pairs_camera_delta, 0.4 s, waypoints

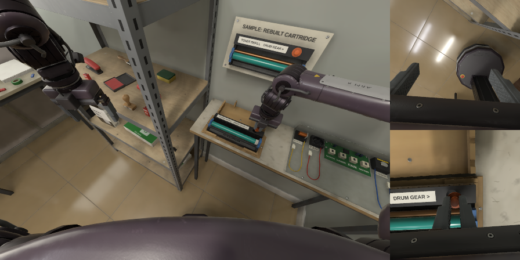R 293 -11 659, 10 44 89, 88 38 -29, 12. L -311 -40 448, 0 60 80, 100 1 0, 110. Base. Camera 1450, 0 -59 -80

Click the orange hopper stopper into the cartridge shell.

R: position x=-3 y=-2 z=+8 rotation rx=+0.3 ry=+0.9 rz=+1.2 grip=-12 | L: position x=+1 y=+0 z=+0 | base forward=-1 left=+0 turn_left=+0.0
